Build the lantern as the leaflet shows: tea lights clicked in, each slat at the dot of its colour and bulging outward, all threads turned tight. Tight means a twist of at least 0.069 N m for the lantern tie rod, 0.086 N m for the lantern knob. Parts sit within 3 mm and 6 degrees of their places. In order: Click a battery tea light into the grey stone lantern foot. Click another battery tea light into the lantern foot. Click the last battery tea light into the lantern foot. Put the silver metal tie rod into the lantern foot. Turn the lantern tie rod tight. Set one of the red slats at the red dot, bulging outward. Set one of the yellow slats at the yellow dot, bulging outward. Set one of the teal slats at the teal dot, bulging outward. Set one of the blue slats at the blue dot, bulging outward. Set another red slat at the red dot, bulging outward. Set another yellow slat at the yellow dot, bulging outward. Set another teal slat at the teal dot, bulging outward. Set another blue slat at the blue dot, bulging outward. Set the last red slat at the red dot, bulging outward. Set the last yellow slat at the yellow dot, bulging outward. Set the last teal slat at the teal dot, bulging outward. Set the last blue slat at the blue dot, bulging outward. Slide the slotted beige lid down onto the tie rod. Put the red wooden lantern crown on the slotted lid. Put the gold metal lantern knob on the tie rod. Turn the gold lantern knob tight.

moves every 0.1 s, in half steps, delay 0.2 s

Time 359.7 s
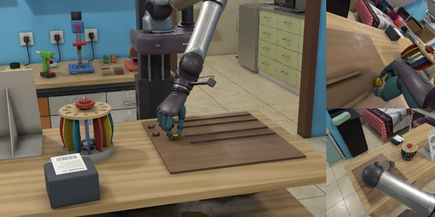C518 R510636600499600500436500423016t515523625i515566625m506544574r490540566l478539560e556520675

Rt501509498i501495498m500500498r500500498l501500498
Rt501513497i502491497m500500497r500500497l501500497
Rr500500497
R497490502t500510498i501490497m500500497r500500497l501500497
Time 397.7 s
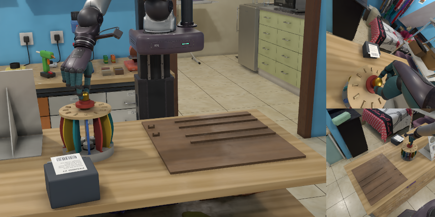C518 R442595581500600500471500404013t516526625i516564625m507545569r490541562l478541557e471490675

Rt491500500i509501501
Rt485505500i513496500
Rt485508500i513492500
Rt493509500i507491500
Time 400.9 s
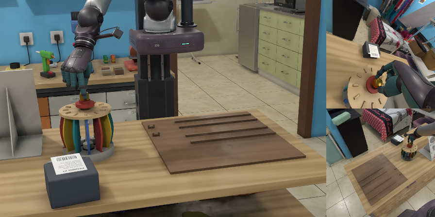C518 R442595580500600500471500404006t504531625i527559626m507545569r490541562l478541557e472490675

Rt513517494i495484493
Rt512519494
Ri500483494
Rt502500499i499502500
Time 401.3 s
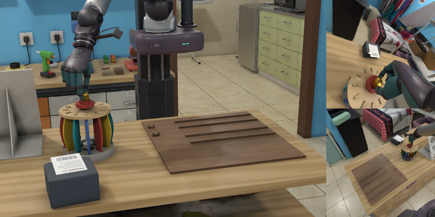C518 R442595581500600500471500404011t513527625i516563625m507545569r490541562l478541557e471490675

Rt500496499i499505500
Rt499496500i499505500
Rt496497500i504503500
Rt490501500i510500500
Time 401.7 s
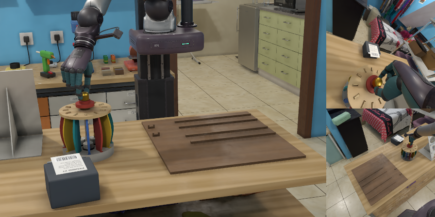C518 R442595581500600500471500404016t515525624i515566625m507545569r490541562l478541557e471490675

Rt485505500i514495500
Rt486508500i512493500
Rt494509500i505491499
Rt505513499i497488497
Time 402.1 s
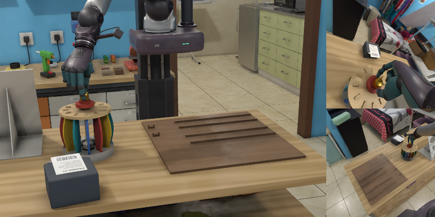C518 R443595580500600500471500404012t500527625i529564625m507545569r490541562l478541557e472490675

Rt513517498i492484495
Rt516511499
Ri493487495
Rt514510498i492486495
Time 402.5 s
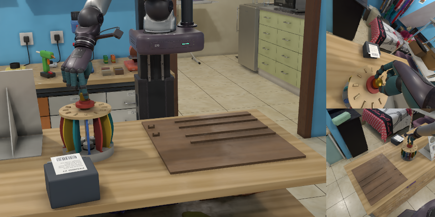C518 R443595580500600500471500404002t501534624i529558625m507545569r490541562l478541557e472490675

Rt513512497i492486494
Rt513514495
Rt512516494i494485493
Rt512517494i495484493
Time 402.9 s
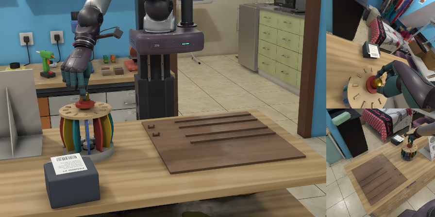C518 R442595580500600500471500404009t507529625i525561626m507545569r490541562l478541557e472490675

Ri496483493
Rt508519494i498483494
Rt501500499i497501500
Rt499498499i498504500
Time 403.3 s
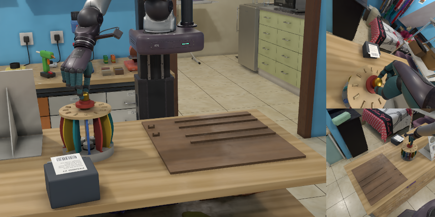C518 R442595581500600500471500404011t516527625i517563625m507545569r490541562l478541557e471490675

Rt499496499i500506500
Rt497497500i502504500
Rt492499500i507501500
Rt487503500i513496500
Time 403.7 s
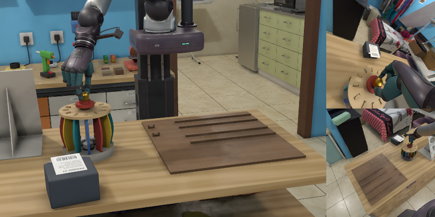C518 R443595580500600500471500404018t514524624i516568625m507545569r490541562l478541557e472490675

Rt485507500i514493500
Rt491509500i509492500
Rt501511499i500490498
Rt510515499i493485496
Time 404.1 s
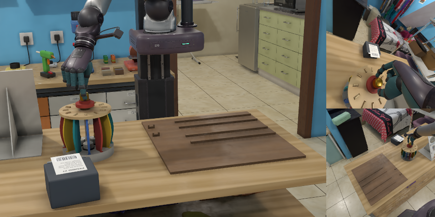C518 R443595580500600500471500404010t498529624i531562626m507545569r490541562l478541557e472490675

Rt513516497i491483494
Rt515510499i493487495
hold
Rt515511497i493487494
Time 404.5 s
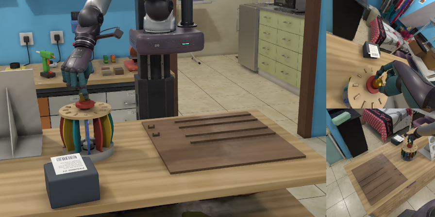C518 R443595580500600500471500404003t502534624i528558625m507545569r490541562l478541557e472490675

Rt514513496
Rt513514495i492486493
Rt513516494
Ri495484493
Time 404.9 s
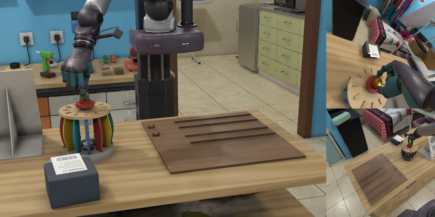C518 R442595580500600500471500404008t507530625i525560625m507545569r490541562l478541557e472490675

Rt510519494i497484494
Rt509519494
Rt502499499i498503500
Rt500496499i500506500
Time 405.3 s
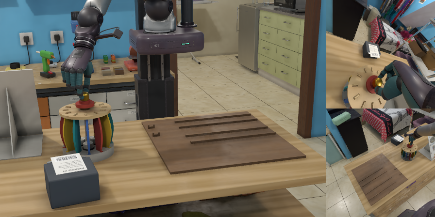C518 R442595580500600500471500404012t514527625i516562625m507545569r490541562l478541557e472490675

Rt498496500
Rt494498500i505503500
Rt488502500i511498500
Rt485506500i514494500
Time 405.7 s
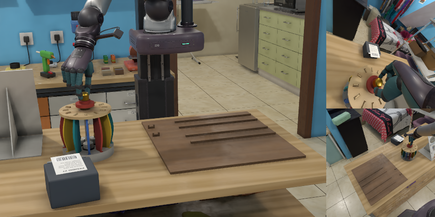C518 R443595580500600500471500404018t515523624i516568625m507545569r490541562l478541557e472490675

Rt487508500i512493500
Rt497510500i504491499
Rt507514499i496487497
Rt514517498i491483495
